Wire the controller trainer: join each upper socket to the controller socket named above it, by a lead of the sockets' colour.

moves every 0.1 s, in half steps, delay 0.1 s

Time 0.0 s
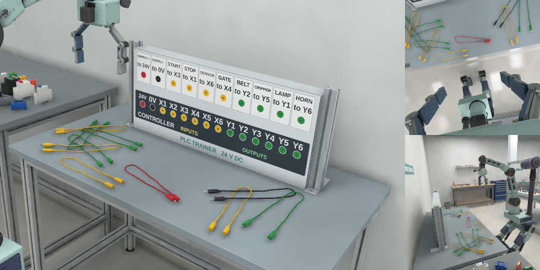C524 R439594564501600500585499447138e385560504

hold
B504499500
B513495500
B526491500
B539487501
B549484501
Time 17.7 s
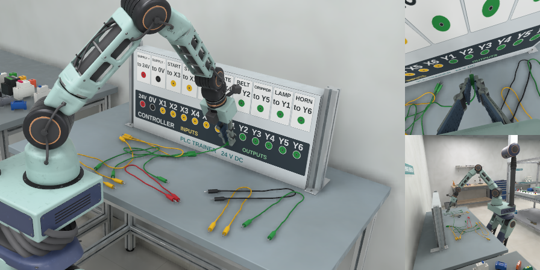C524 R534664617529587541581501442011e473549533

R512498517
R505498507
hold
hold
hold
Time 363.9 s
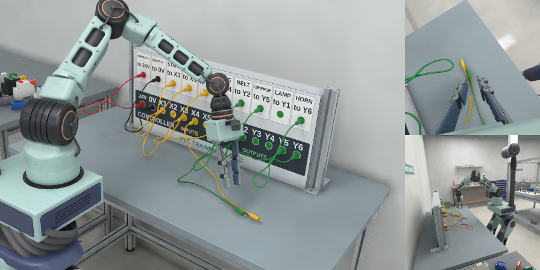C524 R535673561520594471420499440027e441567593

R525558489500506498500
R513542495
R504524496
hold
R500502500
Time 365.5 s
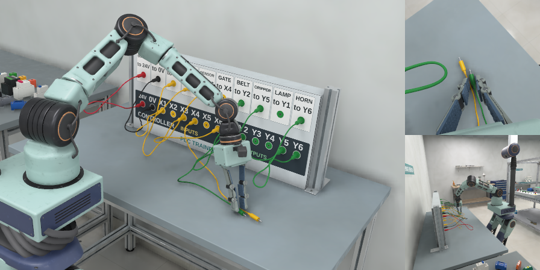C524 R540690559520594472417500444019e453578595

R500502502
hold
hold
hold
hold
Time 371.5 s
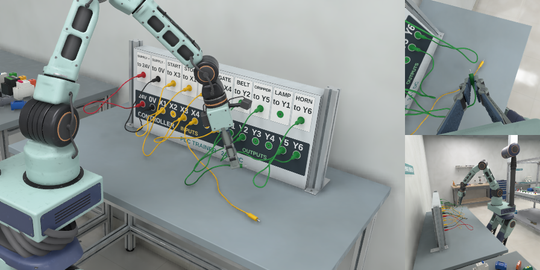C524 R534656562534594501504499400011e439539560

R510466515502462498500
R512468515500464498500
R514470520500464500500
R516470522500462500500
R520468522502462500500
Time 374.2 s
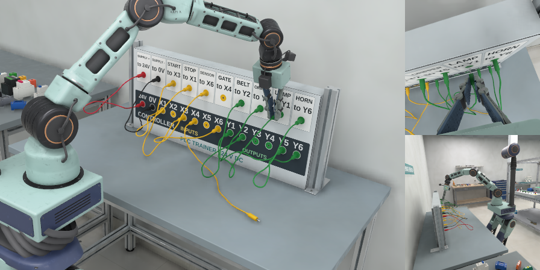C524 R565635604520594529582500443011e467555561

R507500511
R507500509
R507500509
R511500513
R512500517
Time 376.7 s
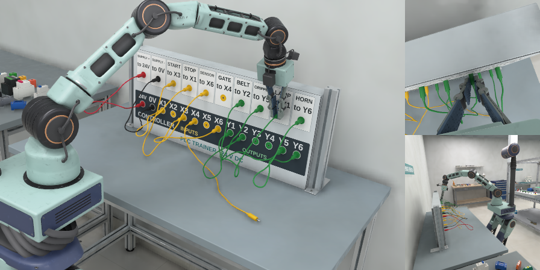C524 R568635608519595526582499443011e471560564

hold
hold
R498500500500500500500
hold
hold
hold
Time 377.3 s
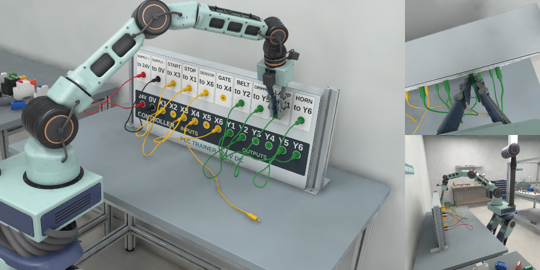C524 R568635608519595525582499443011e471560564

R500500500500500500500
hold
hold
hold
R500500500500500500516
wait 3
R498498498
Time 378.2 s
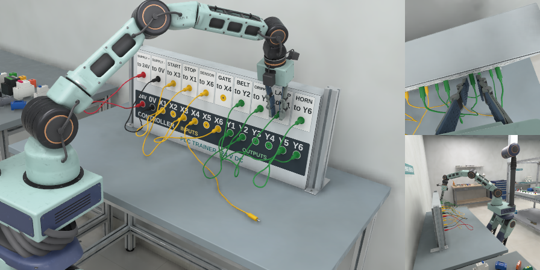C524 R568635608519595525582499443028e471560564

R493480493502500500500
R484462484504500498500
R468450462506506499500
R452452440504514498500
R442464423504520498500
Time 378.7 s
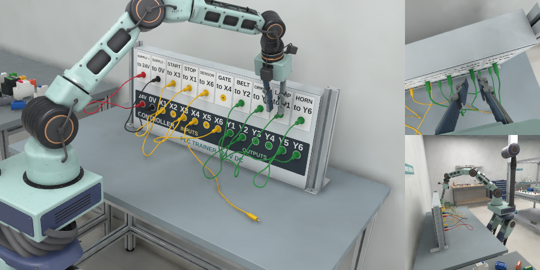C524 R565629604520594528581500441027e466554561

R437482416504526498500
R437502414502532498500
R439514417500534498500
R441522419500536498500
R448526428500536498500
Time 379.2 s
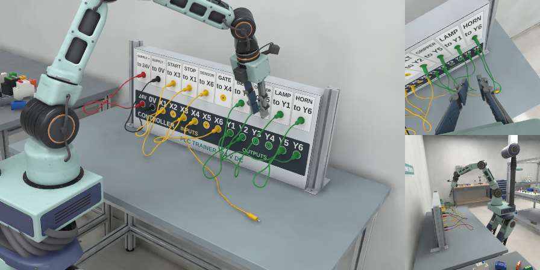C524 R549625582530592525563500423027e445536548

R453532434500538498500
R456534441500538498500
R460536443500538498500
R465536450500536498500
R471538456500536498500
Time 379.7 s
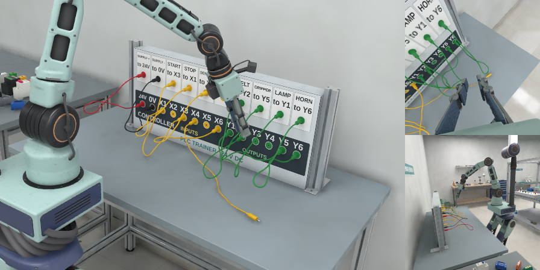C524 R536633564540590515533501406027e431530538

R474540459498538498500e485500510
R478542463498538498500e491502527
R481544470498538498500e496506538
R487546470498538498500e502512555
R493546475498538498500e506520571
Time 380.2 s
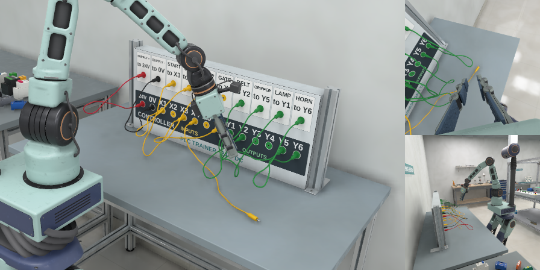C524 R530644554545589500499500400027e428530541

R498550482498538496500e511528584
R501552488498538496500e518536589
R507552491498538498500e524544589
R515554496500536498500e530552588
R522556501498536498500e536562589
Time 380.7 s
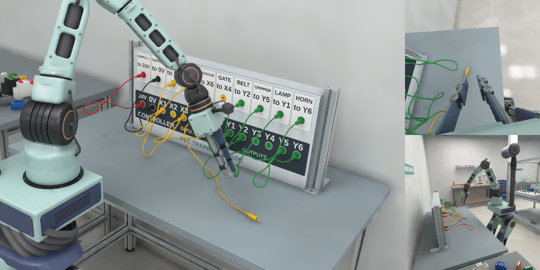C524 R530657549545588483464500407027e432538563

R530558503498538498500e542572587
R541564511498536498500e549582580
R551568514498534498500e556592573
R553566514500528498500
R549558512500520498500
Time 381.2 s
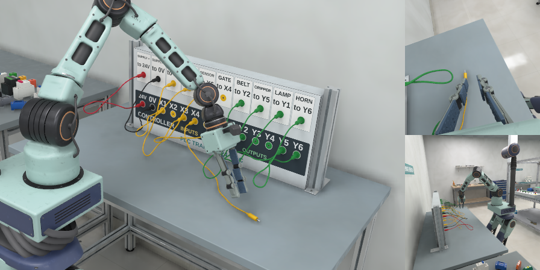C524 R539674551538586467435499424027e444559585

R538542506500510498500
R524530503
R510514499
R504506500
hold
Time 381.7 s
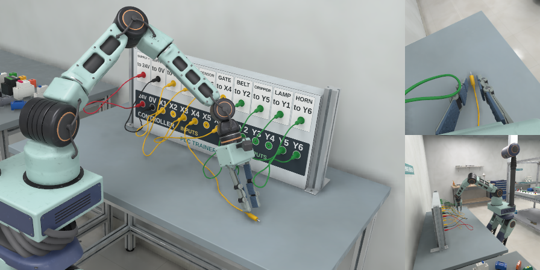C524 R548685552535586463428500431027e454572591

hold
hold
R502514500502504502500
R506526503502506502500
R506528501
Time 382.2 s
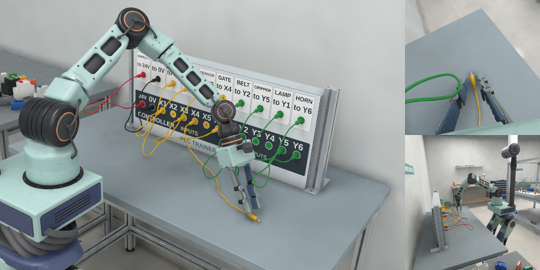C524 R548687553534587464427500432027e455573591

R502522500
R498514500
R500510500
hold
hold
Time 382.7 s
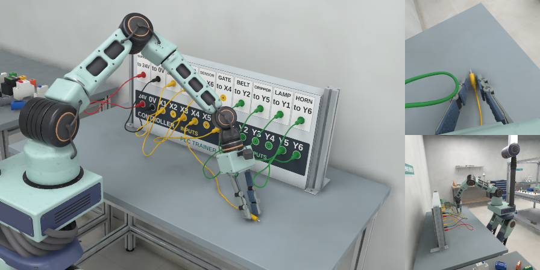C524 R548692553534587463426500432027e457576591

hold
R500504500500500500490
R500504500500500500490
R500504500500500500490
R500504500500500500479
hold
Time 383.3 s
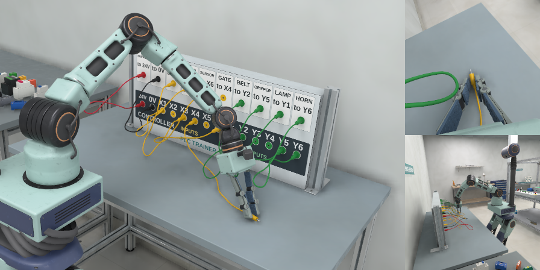C524 R548692553534587463426500432016e457577592

R500502500
hold
hold
hold
hold
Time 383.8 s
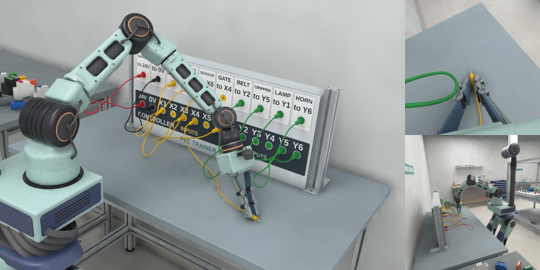C524 R548692553534587463426500432011e457577592

R496492502502496502500
R486472500502490502500
R476456501502480502500
R465454504504470504500
R459460507505464507500
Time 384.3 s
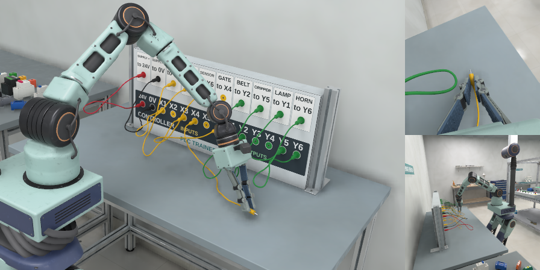C524 R545686553536588468434500425011e454569588

R457468507505462507500
R457472507503460508500
R457476509503462508500
R458478511503462508500
R458480511503462508500
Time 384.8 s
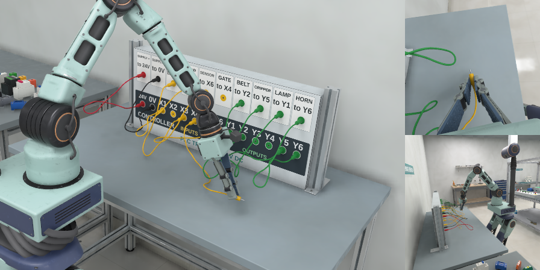C524 R533677556539591485465500406011e449549571

R458480511503462510500
R458482513503462510500
R458482513501462508500
R458482515499462508500
R456480519499462508500
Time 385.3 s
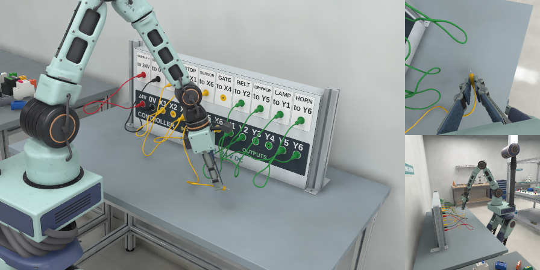C524 R522672559535594500501500400011e445537552

R455480521499462508500
R457478523499462508500
R457476525499462508500
R457476527499462506500
R456474531499460506500
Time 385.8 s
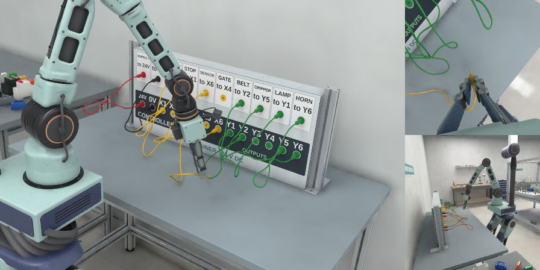C524 R510666565527596510535499406011e439532540

R457470537499460506500
R459466542500462504500
R462458552500462500500
R466448565502462498500
R475440576504464496500
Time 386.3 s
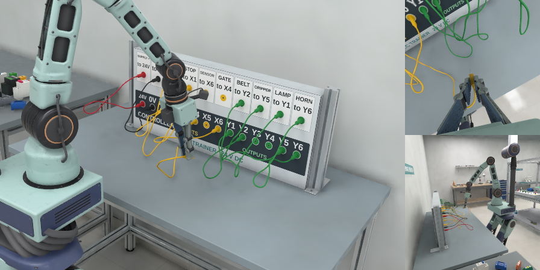C524 R499657577520596517567499426011e430529533

R490434583507472495500
R506434587511480493500
R522436593515486492500
R534446594515492490500
R545458598515496488500
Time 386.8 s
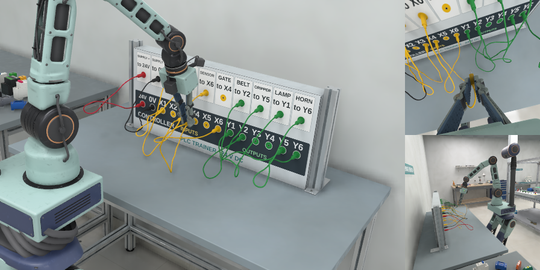C524 R499639600521593529581500441011e425528532

R553472601517498488500
R559486597515498490500
R560496589511498491500
R555504581509500495500
R543506565
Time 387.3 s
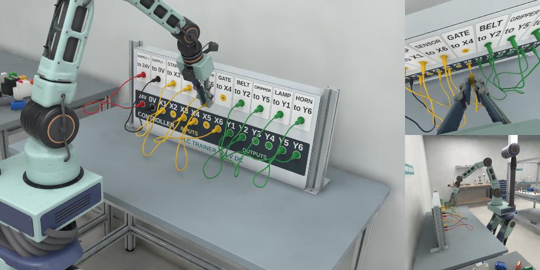C524 R514634625528587540582500443011e435532543

R531502546
R517500524
R509500509
hold
hold
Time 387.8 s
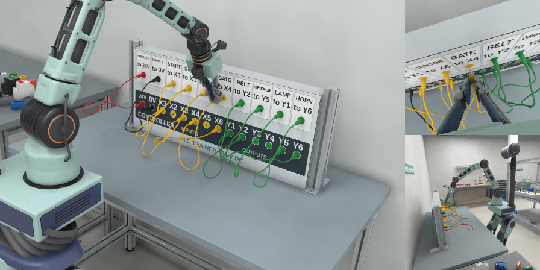C524 R520635634529586541582500443011e442536551

hold
hold
hold
hold
R502498502
R505498507
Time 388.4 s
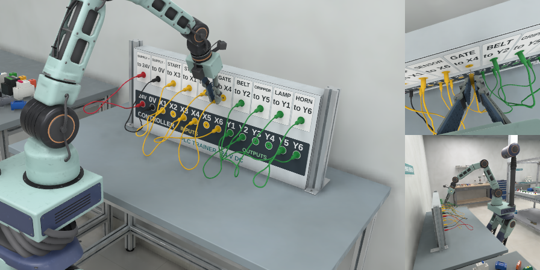C524 R520635634529586541582500443011e442536551

R507500509
R507502509
R507500509
R505500509
R505500509
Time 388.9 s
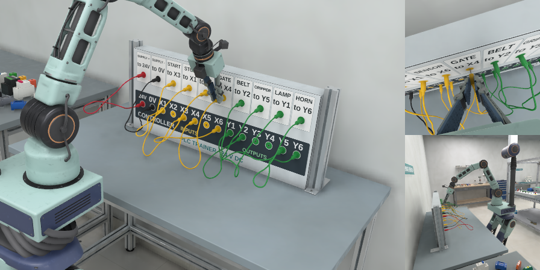C524 R521635636529586541582500443011e443537552

R507500511
R509498511
R509500511
hold
hold
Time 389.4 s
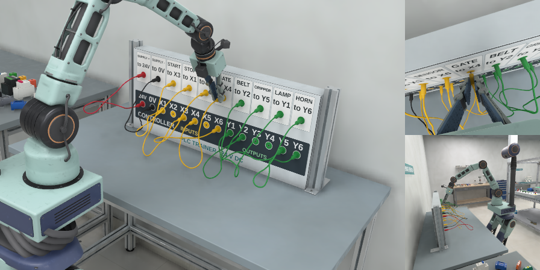C524 R522635638528587541582500443011e445538554

hold
R505498507
R509498511
R512498515
R516500520
R519500524
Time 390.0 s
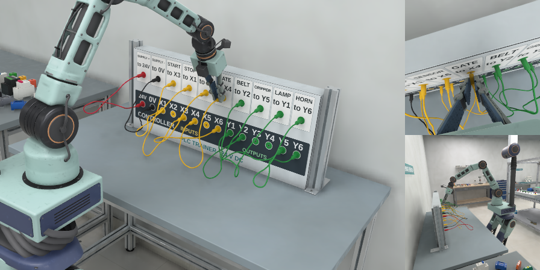C524 R523635638528587540582500443011e445539555

R521500529
R521500529
R523500531
R524500535
R526498537504500496500
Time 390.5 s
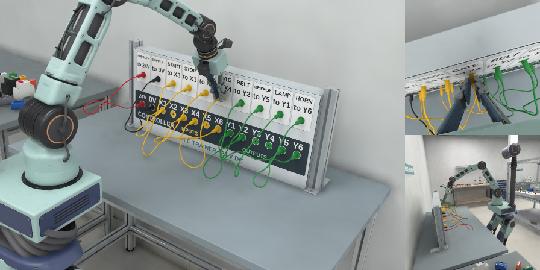C524 R523635639527588539582500443011e446540557

R522498533
R510498515507500495500
R502498502
R500498502505500494500
hold
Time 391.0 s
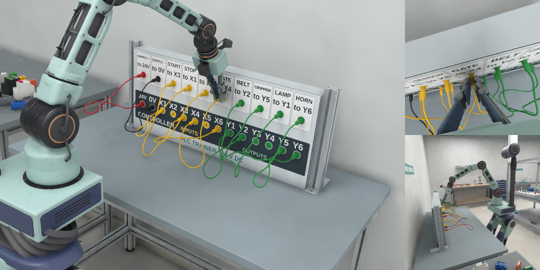C524 R523635639527588539582500443011e446539556

hold
R500500500500500500500
hold
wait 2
R500500500500500500516
hold
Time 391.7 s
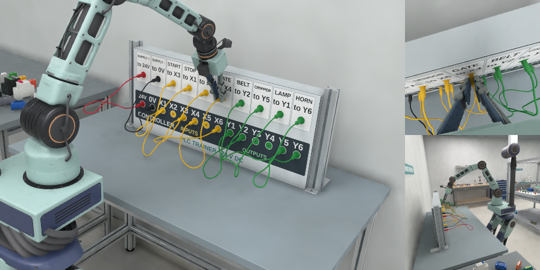C524 R523635639527588539582499443011e445539556

hold
hold
hold
R500500500502500500500e489498505
Re480500514
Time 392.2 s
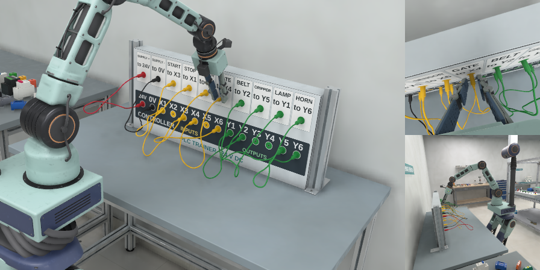C524 R523635639527588539582499443027e445539556

Re478502520
Re477502522
R500500500e477502524
Re477504524
Re475506523
